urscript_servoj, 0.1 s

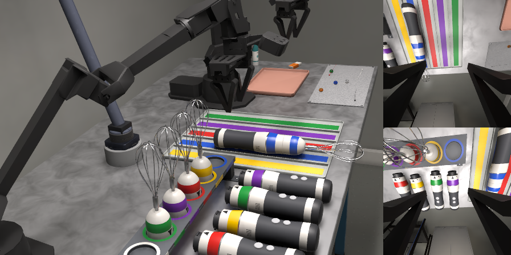R joints 58 42 26 -4 112 51, 351 -34 221, 6 -3 -100, -8 100 -4, 66. L joints 28 -3 84 1 99 27, 356 307 273, -2 -1 -100, 3 100 -1, 66. Camera 751 -864 588, -48 77 -41, 87 49 -8
servoj([1.0071, 0.7310, 0.4553, -0.0698, 1.9502, 0.8967]) # right
rq_move(0) # right
servoj([0.4917, -0.0557, 1.4733, 0.0190, 1.7326, 0.4646]) # left
rq_move(0) # left

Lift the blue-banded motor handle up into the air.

servoj([1.0331, 0.6811, 0.5419, -0.1139, 1.8866, 0.7920]) # right
servoj([0.5456, -0.0539, 1.5202, 0.0183, 1.6754, 0.5300]) # left
